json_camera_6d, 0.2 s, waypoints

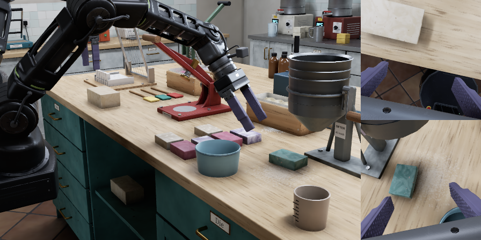R 200 2 1192, 52 86 -2, -46 26 -85, 96. L -355 -220 1765, 3 96 28, 51 23 -83, 110. Camera 473, -3 -96 -28
{"right": {"position": [0.200, 0.002, 1.192], "rotation": [0.720, -0.447, -0.530, -0.463, 0.259, -0.848], "gripper": 0.096}, "left": {"position": [-0.355, -0.220, 1.765], "rotation": [0.857, -0.167, 0.487, 0.514, 0.229, -0.827], "gripper": 0.110}}

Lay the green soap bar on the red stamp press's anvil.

{"right": {"position": [0.226, 0.012, 1.216], "rotation": [0.609, -0.500, -0.616, -0.582, 0.246, -0.775], "gripper": 0.093}, "left": {"position": [-0.357, -0.221, 1.767], "rotation": [0.857, -0.167, 0.487, 0.514, 0.231, -0.826], "gripper": 0.110}}
